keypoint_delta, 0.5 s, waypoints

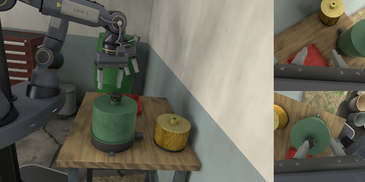R -72 254 643, 0 100 0, -88 -1 -47, 62. L 9 275 922, 42 86 -29, -56 0 -83, 70. Base. Camera 526, 5 38 92, 99 -12 0

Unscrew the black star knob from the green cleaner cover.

R521504539505499491496500511 L500500500500502500500501500 B500500500
